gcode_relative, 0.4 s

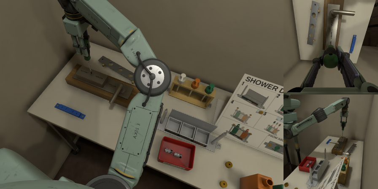R 603 409 256, 0 0 -100, -97 -26 0, 31. Base. Camera 253 -38 797, 47 23 -85, 54 -84 7

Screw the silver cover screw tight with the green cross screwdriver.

G91 G1 X0.5 Y0.0 Z2.7 A-0.1 B0.1 C34.9 S21.5
